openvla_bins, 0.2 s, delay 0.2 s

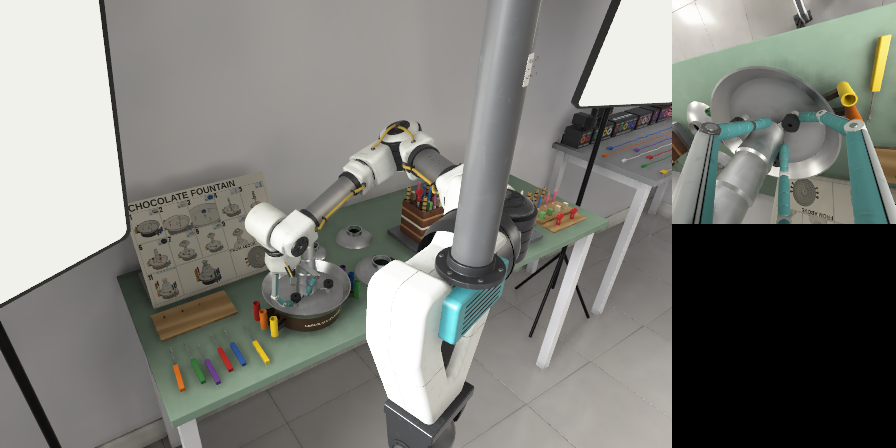R -102 176 1254, 15 60 78, -98 3 17, 48, tips 0 -29 199, 33 12 200, -24 14 199. Base. Camera 907, 1 -85 -52

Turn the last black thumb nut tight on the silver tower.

132 131 122 124 111 106 63 128 128 128 130 127 128 128 128 128 128 128 128
